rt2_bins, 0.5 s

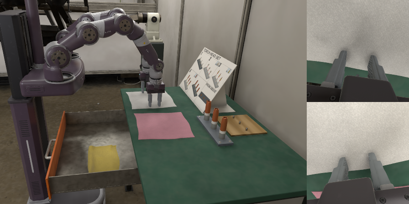R 523 -90 837, -1 0 -100, 100 3 -1, 41. L 516 114 836, 0 1 -100, -100 -4 0, 42. Base. Camera 248 -1316 1414, 19 89 -41, 98 -20 4

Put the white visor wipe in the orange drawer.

0 128 128 125 128 128 128 144 128 129 126 128 128 128 140 128 128 128
